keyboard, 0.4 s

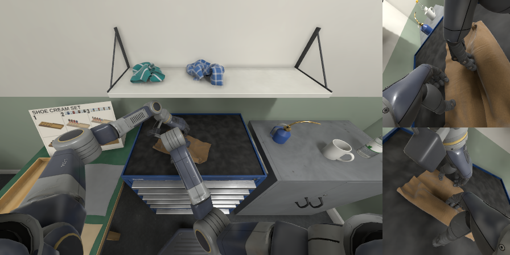R -74 556 360, -16 98 -11, 29 16 94, 92, tips 15 -6 125, 21 100 125, 5 100 125, -12 101 121, -28 100 105. L -68 573 500, 0 99 17, -100 0 1, 46, tips 15 -17 125, 21 -78 125, 4 -77 125, -13 -78 122, -28 -80 109. Base. Head 0 46. Camera 1549, 0 72 70, 100 0 0

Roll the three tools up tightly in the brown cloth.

R> d2 r1 s1 q2 x1 L> a4 w3 q2 x1
